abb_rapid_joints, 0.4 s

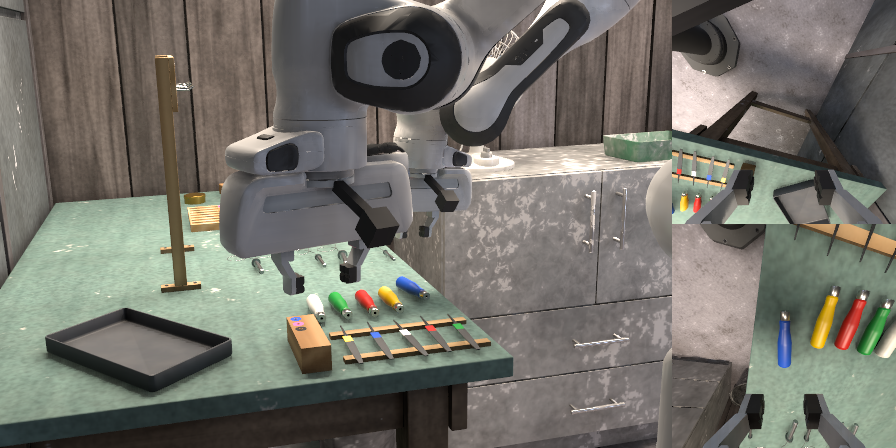R joints 27 27 2 108 4 41 52, 628 -44 108, 4 9 -100, 44 89 10, 33. L joints -33 -29 21 157 11 49 -41, 415 450 199, 0 3 -100, 33 95 3, 51. Camera -42 993 424, 61 -76 -24, -78 -62 -3
T_ROB_R: MoveAbsJ [26.8,26.5,1.8,108.1,4.0,41.0,51.9], vmax, fine, tool0;
T_ROB_R: g_MoveTo 33.0;
T_ROB_L: MoveAbsJ [-33.5,-28.5,20.5,157.3,10.6,49.5,-41.1], vmax, fine, tool0;
T_ROB_L: g_MoveTo 51.0;

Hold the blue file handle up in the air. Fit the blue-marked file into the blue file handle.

T_ROB_R: MoveAbsJ [27.0,30.0,1.7,107.6,4.1,37.5,52.2], vmax, fine, tool0;
T_ROB_L: MoveAbsJ [-27.1,-21.5,28.3,153.9,11.8,44.8,-34.8], vmax, fine, tool0;
T_ROB_L: g_MoveTo 43.0;
